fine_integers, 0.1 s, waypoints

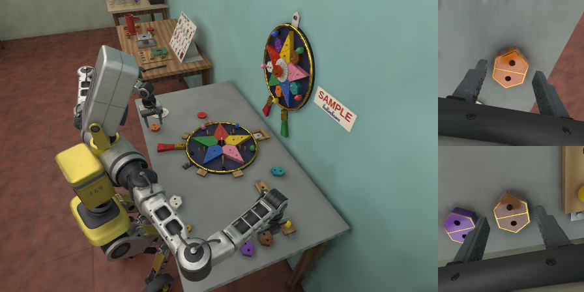R 314 -549 42, -1 0 -100, 94 -35 -1, 61. L 351 265 43, 0 0 -100, -95 30 0, 61. Base. Camera -96 -746 900, 48 53 -70, 74 -67 0
31359,-54919,4169,-25798,-17863,65,6115,35066,26535,4264,18516,-25363,-72,6104,0,0,0

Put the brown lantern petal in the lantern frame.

31428,-54696,3274,-25699,-18082,114,6115,35061,26522,4307,18576,-25333,-62,6104,3,-1,-3
